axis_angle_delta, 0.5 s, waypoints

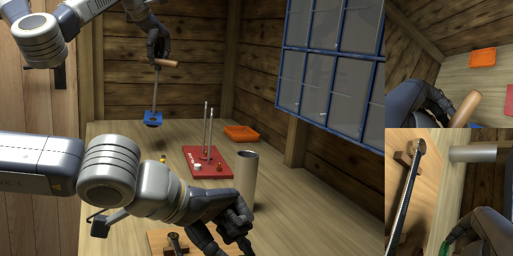R 585 -414 64, 63 -40 -67, 54 84 0, 18, tips 15 24 124, 15 69 125, 7 44 64, -10 41 57, -22 41 52. L 498 235 283, 0 0 -100, -71 -71 0, 19, tips 16 -25 125, 22 -64 125, 5 -54 126, -13 -54 122, -28 -57 109. Base. Camera 429 -817 377, 17 95 -27, 99 -16 5

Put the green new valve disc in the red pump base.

right position: -3.0 11.4 1.0; rotation: 0.00 0.01 1.00 11.6; gripper: 0.3; thumb: 0.1 0.9 -0.2; index: 0.1 -0.7 -0.1; middle: 0.0 0.1 -0.1; ring: 0.0 0.1 -0.1; little: 0.0 0.1 -0.1
left position: 0.0 0.0 0.1; gripper: 0.4; thumb: 0.0 -1.3 -0.3; index: -0.1 0.2 -0.1; middle: 0.0 1.1 -0.6; ring: 0.0 0.0 0.0; little: 0.0 0.0 0.0
base: 0.0 0.0 0.0
